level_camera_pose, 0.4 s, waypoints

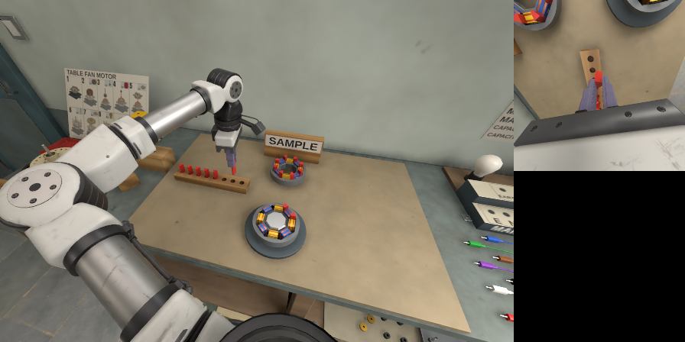R -74 403 484, -1 100 1, -14 1 -99, 12. Base. Head 14 43. Camera 552, 0 68 74, 100 0 0
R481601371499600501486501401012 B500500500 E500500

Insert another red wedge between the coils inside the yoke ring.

R511604346500600501515501401000
